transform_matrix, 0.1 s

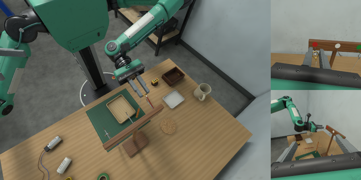R 394 -306 525, 54 83 -16, 83 -48 30, 110. L 654 -21 406, 99 -11 -11, -12 -99 -9, 19. Camera 795 -185 805, -36 32 -87, 63 78 3
right matrix: -0.168 0.827 0.537 0.394 0.293 -0.478 0.828 -0.306 0.941 0.296 -0.162 0.525; gripper: 0.110
left matrix: 0.103 -0.116 0.988 0.654 -0.099 -0.989 -0.106 -0.021 0.990 -0.087 -0.114 0.406; gripper: 0.019

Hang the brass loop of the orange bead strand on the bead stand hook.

right matrix: -0.169 0.827 0.537 0.394 0.294 -0.477 0.828 -0.305 0.941 0.298 -0.162 0.525
left matrix: 0.105 -0.116 0.988 0.664 -0.099 -0.989 -0.106 -0.022 0.990 -0.087 -0.116 0.399; gripper: 0.011
